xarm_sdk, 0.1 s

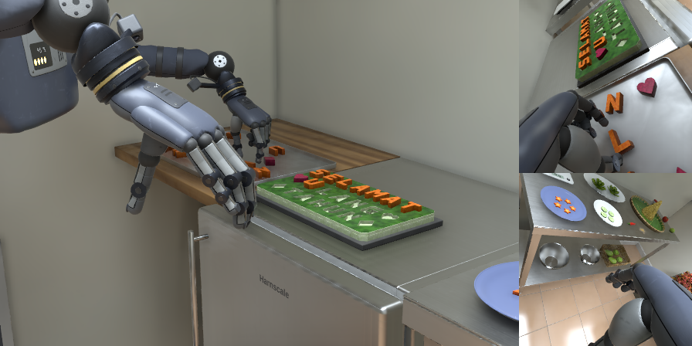R 473 -386 252, 0 0 -100, 100 0 0, 96, tips 15 -12 123, 21 106 124, 4 106 125, -13 107 122, -28 104 102. L 321 537 36, 0 0 -100, -87 49 0, 26, tips 15 -18 124, 15 -76 126, 6 -43 74, -10 -41 66, -21 -39 59. Base. Camera 696 -1068 510, -20 93 -30, 98 21 -2
right.set_servo_cartesian([472.9, -386.5, 251.6, 180.0, 0.0, 90.0])
right.set_gripper_position(850)
right.move_thumb(14.9, -12.0, 123.1)
right.move_index(21.1, 105.7, 124.2)
right.move_middle(3.9, 106.3, 125.3)
right.move_ring(-12.5, 106.7, 121.6)
right.move_little(-28.2, 104.4, 102.2)
left.set_servo_cartesian([321.3, 537.4, 36.1, 179.9, -0.3, -119.4])
left.set_gripper_position(232)
left.move_thumb(15.3, -18.3, 124.5)
left.move_index(15.2, -75.6, 125.6)
left.move_middle(6.2, -43.5, 74.3)
left.move_ring(-9.7, -40.6, 66.1)
left.move_little(-21.4, -39.3, 59.1)
base.move(0.0, 0.0, 0.0)

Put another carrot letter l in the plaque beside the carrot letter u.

right.set_servo_cartesian([472.9, -386.4, 251.7, 180.0, 0.0, 90.0])
left.set_servo_cartesian([321.4, 537.5, 28.0, 180.0, -0.2, -119.3])
left.set_gripper_position(244)
left.move_thumb(15.6, -17.5, 124.5)
left.move_index(15.2, -76.2, 125.6)
left.move_middle(6.2, -43.3, 73.7)
left.move_ring(-9.7, -40.6, 65.7)
left.move_little(-21.4, -39.3, 58.9)
base.move(-0.2, 0.0, 0.0)
